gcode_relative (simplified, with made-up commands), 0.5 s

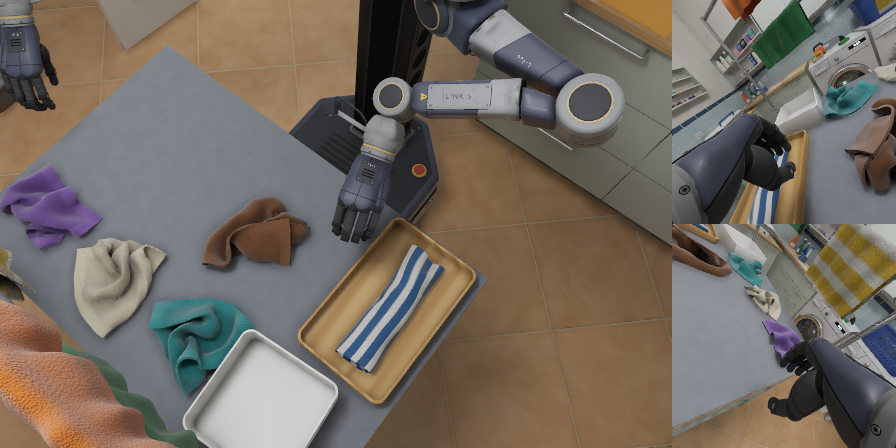R 578 -382 112, 10 10 -99, 74 66 14, 50, tips 15 15 125, 21 79 125, 4 79 126, -12 80 122, -27 82 109. L 452 269 133, 43 8 -90, -85 -29 -43, 17, tips 16 -31 123, 21 -63 124, 4 -64 124, -13 -67 122, -27 -69 109. Base. Camera 766 494 1099, -30 -23 -93, -61 79 0

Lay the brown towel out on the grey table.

T1 G91 G1 X0.0 Y0.0 Z0.0 A0.0 B0.0 C0.0 S49.2
T2 G91 G1 X-5.0 Y-45.2 Z-11.9 A5.6 B-11.3 C-12.9 S23.7
T2 M100 (thumb) -0.5 0.9 -0.3
T2 M100 (index) 0.0 -1.6 0.1
T2 M100 (middle) 0.6 -0.1 0.2
